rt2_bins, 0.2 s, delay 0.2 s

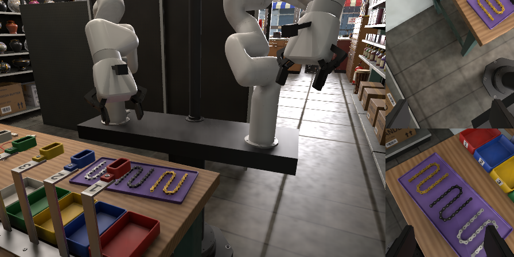R 468 14 151, 38 48 -79, 79 -61 0, 79. L 354 431 247, 36 -20 -91, -55 -83 -4, 89. Camera 1024 423 362, -87 -34 -35, -36 93 0

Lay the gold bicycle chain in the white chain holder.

0 129 134 125 128 127 116 40 128 128 128 128 128 128 0
